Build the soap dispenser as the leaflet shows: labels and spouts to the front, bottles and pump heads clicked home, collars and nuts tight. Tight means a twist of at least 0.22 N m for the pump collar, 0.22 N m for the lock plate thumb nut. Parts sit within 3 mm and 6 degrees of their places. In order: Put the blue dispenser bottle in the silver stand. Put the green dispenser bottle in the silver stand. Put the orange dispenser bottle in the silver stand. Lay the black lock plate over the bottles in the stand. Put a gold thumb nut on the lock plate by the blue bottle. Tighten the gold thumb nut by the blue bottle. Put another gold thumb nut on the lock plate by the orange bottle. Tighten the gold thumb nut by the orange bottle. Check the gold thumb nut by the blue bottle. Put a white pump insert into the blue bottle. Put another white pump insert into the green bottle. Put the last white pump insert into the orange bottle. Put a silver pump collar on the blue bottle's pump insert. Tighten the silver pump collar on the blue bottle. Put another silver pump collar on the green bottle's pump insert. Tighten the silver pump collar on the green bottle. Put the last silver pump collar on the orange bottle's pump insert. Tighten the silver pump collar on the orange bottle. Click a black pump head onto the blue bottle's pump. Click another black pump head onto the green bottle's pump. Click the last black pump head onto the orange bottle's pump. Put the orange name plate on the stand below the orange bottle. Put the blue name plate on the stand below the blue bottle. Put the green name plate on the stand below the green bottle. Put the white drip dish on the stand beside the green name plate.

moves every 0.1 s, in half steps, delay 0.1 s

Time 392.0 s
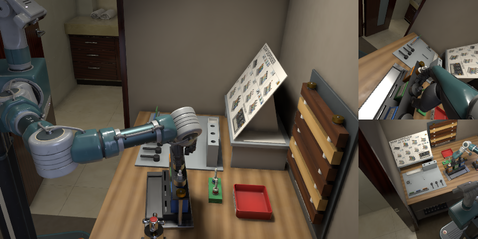C528 R504651462499600500490500600035t515522624i524571626m507572625r490540566l479539559e433607412

Rt500500501
R496498500t501507499i499495499m500496499r500500499
R496498501497530499500t501515495i498490497m500491497r500500497l500500497
R498500501497576499500t502523493i498485496m500486496
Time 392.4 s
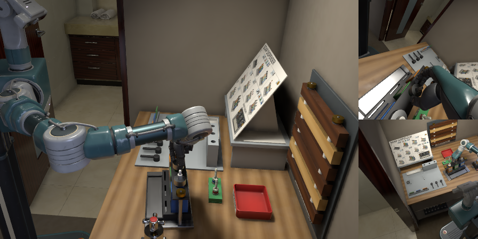C528 R504651462499600500473499596032t515523625i524569626m506571625r490540566l479539559e437607415

R496498500500602500500r500500497l501500497e427500442
R496498500500606500500i499488497r500500497l501501498
R496500501500600500500i498488497l501501498
R496500501502594499500r500500497l500500498
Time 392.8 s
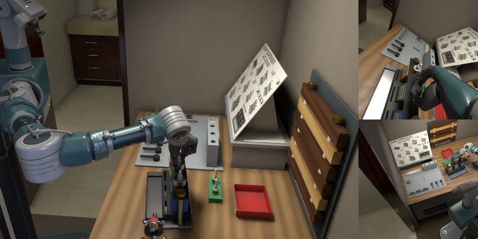C528 R504651462499600499545501589027t514526624i525567625m506569625r490540561l479540555e421607403

R496500501502590499500t504521494l500500498
R496500501500588500500r500501497l500500498
R496500501498588501500
R494500502498588501500r499501498l500501498e511488507
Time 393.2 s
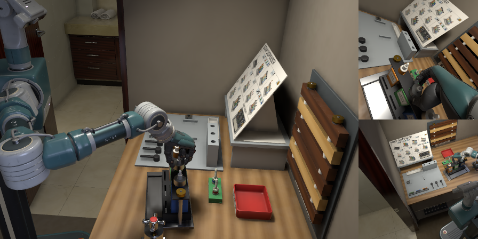C528 R504651462499600501587501550028t514526624i524567626m506569625r491540559l479540553e417607401

R494500502498592501500
R496500500498598501500t502516495i498489497m499490496r500501499
R496500500498606501500t501506499i499496499m500496499l500500501e561474541
R496500501498606501500t499499500i500501500m500501500r501500501l500499501
